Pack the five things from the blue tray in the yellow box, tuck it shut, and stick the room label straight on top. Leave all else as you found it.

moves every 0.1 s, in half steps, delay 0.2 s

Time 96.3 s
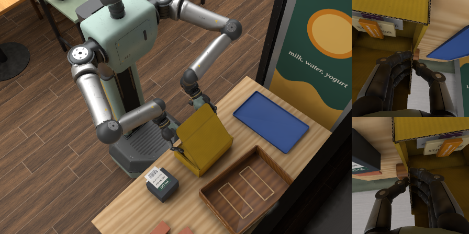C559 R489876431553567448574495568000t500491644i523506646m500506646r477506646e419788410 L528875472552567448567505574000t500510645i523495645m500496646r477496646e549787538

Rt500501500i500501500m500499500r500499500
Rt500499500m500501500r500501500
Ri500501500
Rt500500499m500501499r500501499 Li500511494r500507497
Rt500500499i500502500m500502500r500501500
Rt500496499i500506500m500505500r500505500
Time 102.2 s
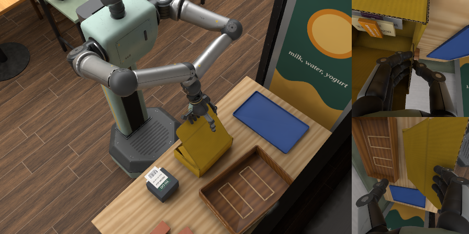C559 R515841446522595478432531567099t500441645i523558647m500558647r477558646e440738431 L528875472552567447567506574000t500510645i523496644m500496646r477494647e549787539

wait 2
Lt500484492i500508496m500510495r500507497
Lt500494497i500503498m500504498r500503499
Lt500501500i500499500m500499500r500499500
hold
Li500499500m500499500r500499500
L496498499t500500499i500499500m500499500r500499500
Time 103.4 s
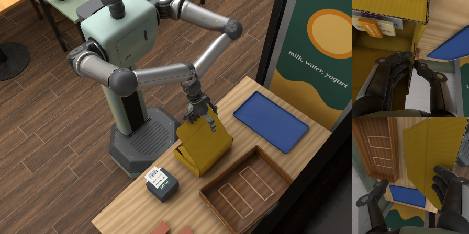C559 R515841446522595478432531567099t500441645i523558647m500558647r477558646e440738431 L528875472552567447567506574004t500514645i523494644m500493646r477491647e549787539

Lt500503499i500495501
Lt500499500i500497501
L496498502t500499500i500496500m500497500r500497499
L493498507503500499500t500503500i500494500m500494500r500495499
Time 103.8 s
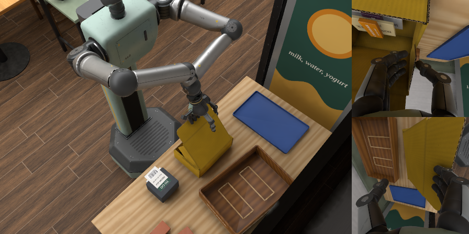C559 R515841446522595478432531567099t500441645i523558647m500558647r477558646e440738431 L528875471552567447567506574018t500520645i523486646m500485646r477484647e549787539

L487498513t500501500i500497500m500497500r500498500
L478494519503502499500t500504500i500495500m500495500r500496500e489508483
L463490519502504501500t500505500i500495500m500495500r500495500e469462431
L463484526503502499500t500503500i500497500m500497500r500497500e439406378
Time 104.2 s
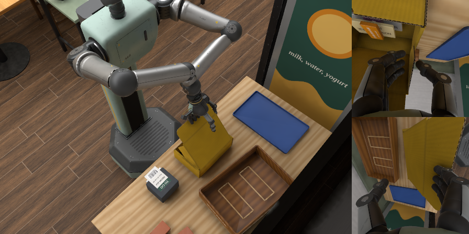C559 R515841446522595478432531567099t500441645i523558647m500558647r477558646e440738431 L526875473552568448567505574022t500521645i523481646m500481646r477481646e549789539

L474480536503502495500t500505500i500495500m500496500r500495500e418394371
Rt500499500i500501500m500501500r500501500 L487478544504504493500t500502500i500498500m500498500r500498500e416402399
Rt500497500i500503500m500503500r500503500 L517486554508508496500t500505500i500495500m500495500r500495500e475424476
Rt500501500i500499500m500501500r500501500 L541488561511512495500t500501500i500499500m500499500r500499500e541430561
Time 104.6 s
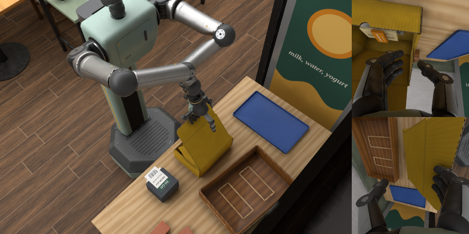C559 R515841445522595478432531567099t500441645i523558647m500558647r477558646e440738432 L520872480551568447570503571031t500525645i523476646m500476646r477476646e538774518

R501502506t500497500i500503500m500503500r500503500 L541494554508512498500t500504500i500496500m500496500r500496500e571446603
R500502507t500496500i500505500m500506500r500506500 L527496532506510499500t500506500i500494500m500494500r500494500e571472614
Ri500505500 L514496519504510498500t500506500e567494626
R494500501m500506500r500506500 L509494516503510499500e566510650
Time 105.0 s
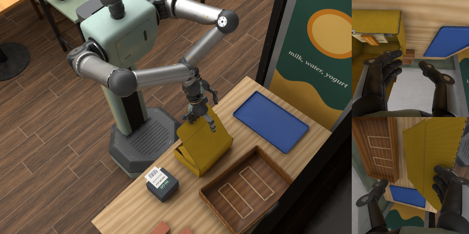C559 R515841446522595478432531567102t500439645i523559647m500559647r477559647e440738431 L528871491548570447576497565037t500528645i523473646m500473647r477473647e541760524

R492502502 L513492513503508499500e553526658
Rm500502499 L516492513503508499500e536538649
R493502503t500498500i500502499m500503499r500503499 L521490512505512496500t500503500i500498500m500498500r500498500e519532630
R489508505t500497500m500504499r500504499 L533488505509520494500t500504500i500497500m500497500r500497500e503510610
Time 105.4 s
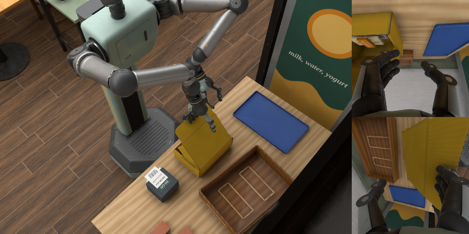C559 R514841446522595478432531567112t500436645i523563647m500565647r477565647e440738431 L532870494546571446579495561047t500533645i523468646m500468647r477468647e554763555

R487512508i500502500m500502500 L542488492513528494500t500503500i500498500m500498500r500498500e497492580
R486516510t500496500i500504500m500504500r500506499 L538492475513532494500t500505500i500495500m500495500r500495500e497488541
R484520509t500498500i500502500m500502500r500504499 L533492464514532493500t500502500i500498500m500498500r500498500e498492518
R483522511t500496500i500504500m500505500r500507499 L534490460516532494500t500505500i500495500m500495500r500495500e499496504
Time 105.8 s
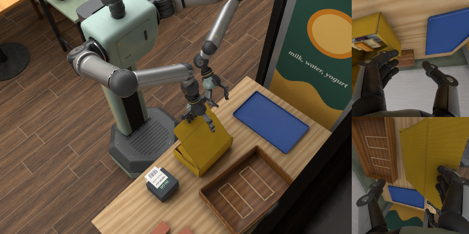C559 R513843448522595478432531567116t500433645i523565646m500567646r477567646e440739431 L540868494540573445588487547052t500536645i523466646m500466647r477466647e556766579

R484526513t500499500i500501500m500502500r500504499 L534492460516532494500t500502500i500498500m500498500r500498500e501500496
R486526514t500496500i500504500m500505499r500507499 L534492460517532492500t500505500i500495500m500495500r500495500e501498488
R486526514t500496500i500504500m500505499r500507499 L530492458516532494500t500502500i500498500m500498500r500498500e502500479
R483530515m500504500 L525494447516532494500t500505500i500495500m500495500r500495500e503510466
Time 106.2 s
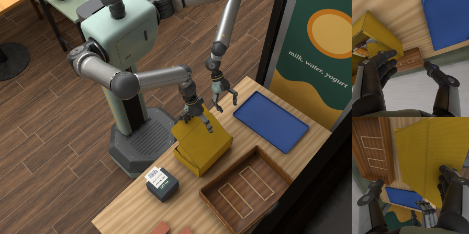C559 R510849450522595478432531567123t500430645i523569646m500571647r477571646e441742430 L547867485530578445595479522059t500539645i523462646m500462647r477462647e556765581

R481532514m500500501 L520498437514530493500t500502500i500498500m500499500r500498500e504522455
R482532512m500498501r500502500 L515502426514528493500t500505500i500495500m500496500r500495500e503526435
R485532512r500501500 L509506415514528493500t500502500i500499500m500499500r500499500
R485534512r500499500 L504508404513526494500t500505500i500496500m500495500r500496500
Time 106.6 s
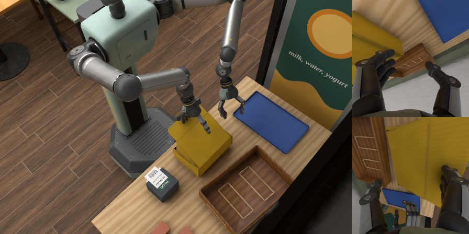C559 R507856453522595478432531567126t500426645i523573646m500575646r477577646e443745430 L553867473521583449596473496066t500543645i523458646m500459647r477459647e557767575

R486534510r500499500 L501510397512526493500t500502500i500499500m500498500r500499500
R486534510r500499500 L499510393512526493500t500505500i500495500m500495500r500495500
R488534511 L499510396513526492500t500502500i500498500m500499500r500498500
R488536511 L499510396513526492500t500505500i500495500m500495500r500495500
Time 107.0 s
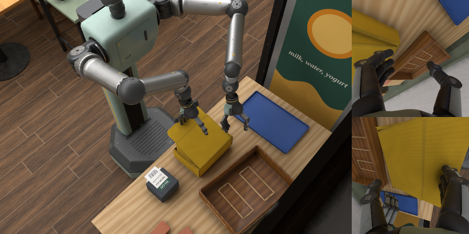C559 R504863455522595478432531567126t500426645i523573646m500573647r477574647e445750430 L555870452515587454592471473073t500546645i523456646m500455647r477456647e555769553

R490536508 L495514398513526494500t500502500i500499500m500498500r500499500
R491534506 L483522407513526494500t500505500i500495500m500495500r500495500e427524382
R492532504r500501499 L471528418513526492500t500501500i500499500m500499500r500499500e419530391
R492530504 L454536436513528492500t500504500i500495500m500496500r500495500e416534406
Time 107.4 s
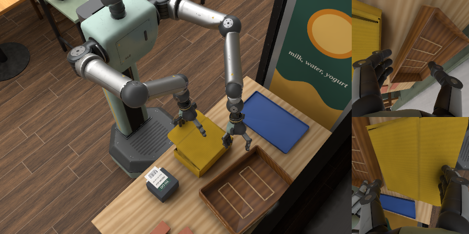C559 R503871457522595478432531567126t500425645i523573646m500573647r477573647e448756431 L554874429509591461583471452080t500549645i523452646m500452647r477452647e545772528

R494528506 L447540453512526493500t500501500i500499500m500499500r500499500e421542424
R495522504 L458536472506518494500t500505500i500496500m500496500r500496500e444546451
R498512503r500499500 L473532489503508495500t500507500i500494500m500493500r500494500e464542474
L486526503t500510500i500490500m500490500r500490500e483532486
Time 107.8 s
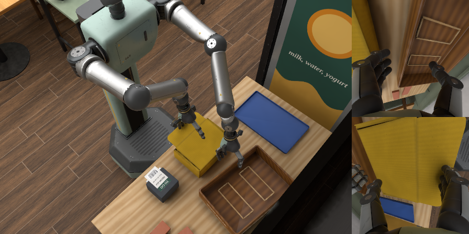C559 R502878458522595478432531567126t500425645i523573646m500573647r477574646e449761431 L545882416507594468570473434085t500552645i523449646m500449647r477449647e528778508

L490520508500502500500t500510500i500490500m500490500r500490500
R499498502 L496510507
L497508505500500500500
hold
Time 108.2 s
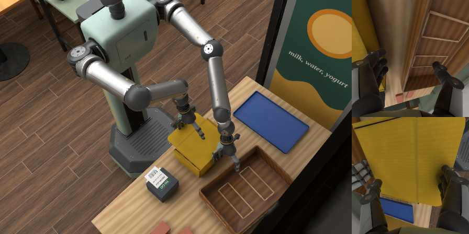C559 R502879458522595478432531567126t500425645i523573646m500573647r477573646e450762431 L542888415507595469568473432104t500561645i523439647m500439647r477439647e524784505

hold
hold
Li500498500
R497500501
R496508502
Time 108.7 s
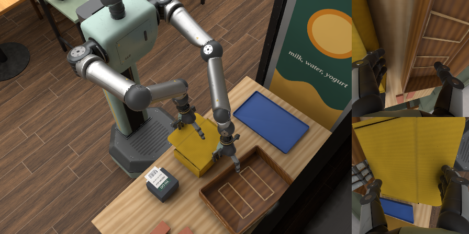C559 R502879458522595478432531567126t500425645i523573646m500573647r477573646e450762431 L542888416507595469568473432109t500564645i523438647m500437647r477437647e524785505

R493518503497500498500 Li500497499
R491528503495500497500m500500499
R487536506493500493500
R487538508491500489500e509546504
R485536512487498487500m500501500e509554504 Li500497499
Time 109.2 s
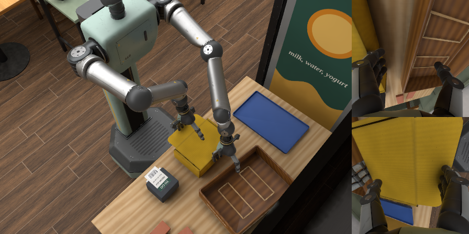C559 R501883458523594477433533566126t500425645i523573646m500573647r477573646e451765432 L542888416507595469568473432109t500564645i523438647m500437647r477437647e524785505

R484532513487498487500r500501500
R482528517489500488500 Li500496499
R481518521489500491500e509544511
R480512523493500493500e499548502
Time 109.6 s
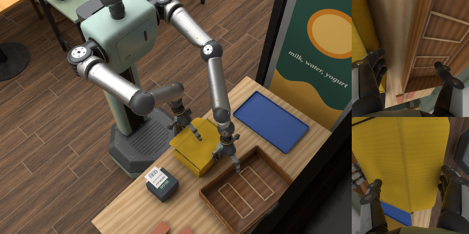C559 R498890460531591471435542563126t500426645i523573646m500573646r477573646e453774433 L542888416507595469568473432109t500564645i523438647m500437647r477437647e524785505

R487508513496500495500e497530501
R497506501497500498500e501512503 Li500501500
R508504491t500503502 Li500502500
R517500482498500499500
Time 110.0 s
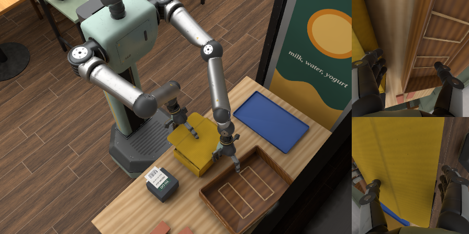C559 R495894463536587466438549561126t500423644i523573646m500573646r477573646e454782435 L542889416507595469568473432109t500564645i523435646m500437647r477437647e524785505

R519492479497500498500t500503502
R519484482496500495500
R518476483494500491500
R518472483491500489500t500500499
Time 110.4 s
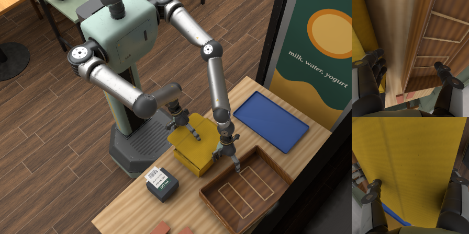C559 R498894460537586464439552560126t500425645i523573646m500573646r477573646e454782435 L542888416507595469568472432109t500564645i523438646m500437647r477437647e524785505

R519468482489502491500t500499499i500499501 Li500495499m500498499
R521466480t500501499i500498501m500498501r500498501 Li500493499
R518464481500500500500t500502501i500496501m500496501r500496501 L491504506i500492499m500495499r500497499
R518462481506500506500t500505502i500494502m500495502r500494502 Li500491498m500494498r500496498
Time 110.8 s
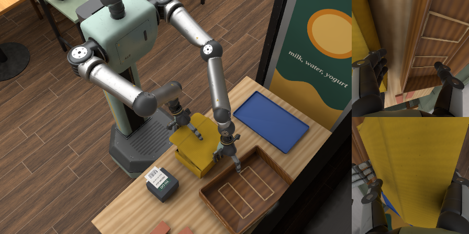C559 R501888457542581459442558557126t500426645i523574646m500574646r477575646e454779435 L543888415507595468568472432106t500565645i523442648m500440648r477440647e524785505

R518462481509500508500r500495502 Li500490498r500495499
R519466479509500508500 Li500490497m500493498r500495499
R520476477506500506500t500502501 Li500489497m500493498r500494499
R525484473e488484489 Lm500493499
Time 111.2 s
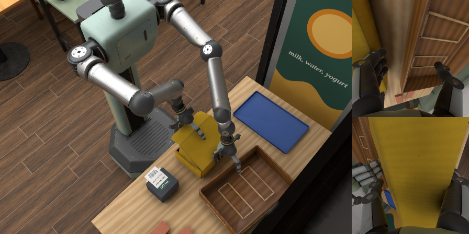C559 R504881454539584462440555559124t500429646i523571647m500572647r477571647e451772431 L543888415507595468568472432106t500564645i523441648m500440647r477439647e524785505

R526492472e494492494 Li500491497
R526496472499502497500e496498495 Li500491497m500494499
R525498473494502494500
R523500477491500492500 Lr500497499
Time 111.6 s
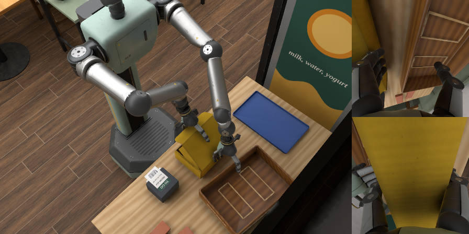C559 R509878450537586464438551560122t500431647i523570647m500570647r477570647e449769429 L543887415507595469568472432109t500564645i523437647m500437647r477437647e524784505

R525502473487500487500
R529504471485500483500
R532506466482502481500 Li500492497r500497499
R533510464480502479500 Lm500495498
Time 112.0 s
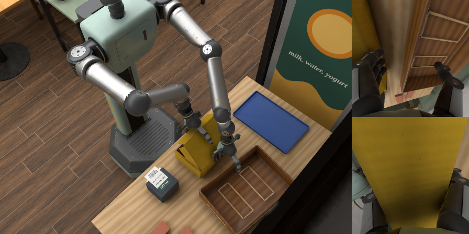C559 R513877446540583461440555558122t500431647i523581643m500571647r477581643e449769429 L543887415508594468568472432110t500564645i523437647m500437647r477437647e524785505

R533512464478502478500
R532516463477504477500e512542511 Lm500493498
R527518467480504479500e508546503
R518520473485504483500e503540502 Li500488496m500491497r500494498
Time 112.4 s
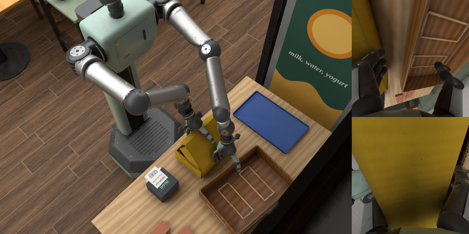C559 R515875444544579458442561555122t500431647i523593636m500571647r477593636e449769430 L543887415508594468568471432108t500565645i523439647m500439647r477439647e523785504

R509518482487504487500e506530506 Li500487496
R501514491491504492500e508522506 Lm500490497r500493498
R493512500495504497500e507516504 Li500486496
R486506507497504498500 Lm500490498r500493499
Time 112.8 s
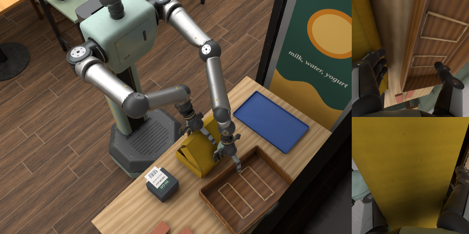C559 R516876443543580459442560555122t500431647i523593636m500571647r477593636e448772428 L543887415507595468568472432107t500565645i523440647m500440647r477439647e523785504

R482500512497502498500 Li500487496
R478492519498500499500 Li500488496
R477486521500500500500
R475482524502500501500t500501500 Lr500499500
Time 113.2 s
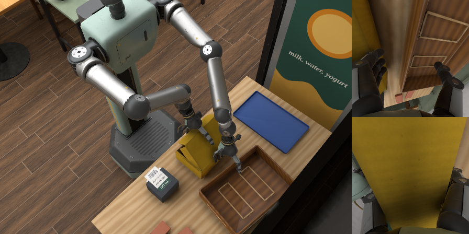C559 R513877446539584462440555559122t500431647i523578644m500571647r477579644e447772427 L543887415507595469568473432110t500564645i523436646m500436646r477436646e523784504

R475480527502500501500m500498500 Li500496499m500499499r500504501
R474480528502500501500m500499500 Li500498500m500501500r500505501
R472480527502500504500i500499500m500499500r500498500 Li500500501m500505501
R482486517t500502500i500498500m500499500r500498500 Li500502501m500506502
